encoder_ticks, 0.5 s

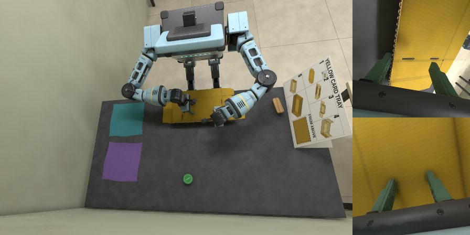R joints 104 36 -82 121 -101 76 -6, 412 -52 817, 0 33 -94, 100 0 0, 56. L joints 118 24 -88 82 -71 103 -29, 491 117 873, -42 -1 -91, -91 0 42, 70. Torso joints 345. Base. Camera 944 117 2036, -35 -21 -91, -3 98 -21
3232,2453,1110,3424,895,2911,1975,56,3394,2327,1049,2984,1237,3220,1715,70,345,0,0,2048

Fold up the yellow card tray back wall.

3222,2452,1102,3418,880,2904,1977,24,3389,2357,1055,3071,1246,3205,1770,70,344,0,0,2048
